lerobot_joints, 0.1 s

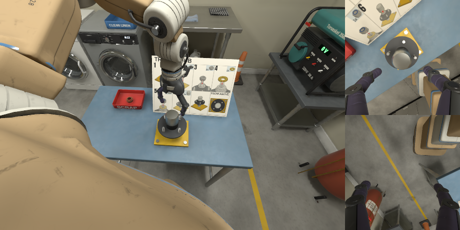R joints -12 131 18 118 -69 35 45, 298 -434 335, 0 0 -100, 0 100 0, 126, tips 0 -74 146, 0 74 147. L joints 117 33 -116 118 -70 14 -101, 347 240 223, 1 0 -100, -6 -100 0, 85, tips 0 51 146, 0 -51 146. Torso joints 567. Base. Head 36 54. Camera 74 42 629, 48 34 -81, 58 -81 0
{"right_j1.pos": -12.5, "right_j2.pos": 131.3, "right_j3.pos": 17.6, "right_j4.pos": 117.5, "right_j5.pos": -69.2, "right_j6.pos": 35.1, "right_j7.pos": 45.5, "right_grip.pos": 100, "right_thumb_x.pos": 0.0, "right_thumb_y.pos": -74.4, "right_thumb_z.pos": 146.1, "right_index_x.pos": 0.0, "right_index_y.pos": 73.6, "right_index_z.pos": 146.7, "left_j1.pos": 116.9, "left_j2.pos": 32.9, "left_j3.pos": -116.3, "left_j4.pos": 118.1, "left_j5.pos": -69.6, "left_j6.pos": 13.8, "left_j7.pos": -100.7, "left_grip.pos": 68, "left_thumb_x.pos": 0.0, "left_thumb_y.pos": 51.0, "left_thumb_z.pos": 146.1, "left_index_x.pos": 0.0, "left_index_y.pos": -50.9, "left_index_z.pos": 146.4, "t1.pos": 567.4, "forward.pos": 0.0, "left.pos": 0.0, "turn_left.pos": 0.0, "pan.pos": 35.6, "tilt.pos": 54.0}

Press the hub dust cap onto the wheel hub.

{"right_j1.pos": -12.4, "right_j2.pos": 131.3, "right_j3.pos": 17.6, "right_j4.pos": 117.5, "right_j5.pos": -69.2, "right_j6.pos": 35.1, "right_j7.pos": 45.5, "right_grip.pos": 100, "right_thumb_x.pos": 0.0, "right_thumb_y.pos": -74.4, "right_thumb_z.pos": 146.1, "right_index_x.pos": 0.0, "right_index_y.pos": 73.6, "right_index_z.pos": 146.8, "left_j1.pos": 121.4, "left_j2.pos": 32.4, "left_j3.pos": -111.9, "left_j4.pos": 123.8, "left_j5.pos": -71.8, "left_j6.pos": 18.8, "left_j7.pos": -94.0, "left_grip.pos": 67, "left_thumb_x.pos": 0.0, "left_thumb_y.pos": 51.0, "left_thumb_z.pos": 146.1, "left_index_x.pos": 0.0, "left_index_y.pos": -50.1, "left_index_z.pos": 146.4, "t1.pos": 567.3, "forward.pos": 0.0, "left.pos": -0.1, "turn_left.pos": 0.0, "pan.pos": 35.6, "tilt.pos": 54.0}
